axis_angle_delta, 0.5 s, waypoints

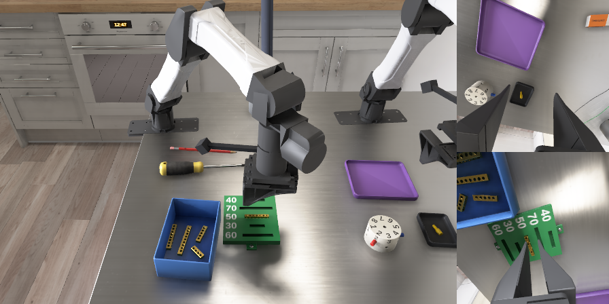R 415 -100 53, -1 -1 -100, -99 17 1, 18. L 397 294 123, 0 1 -100, -4 100 1, 75. Camera 943 -164 595, -78 4 -62, 6 100 -1

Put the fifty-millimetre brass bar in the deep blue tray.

right position: 0.3 1.4 -1.6; rotation: -0.02 -0.04 1.00 5.4
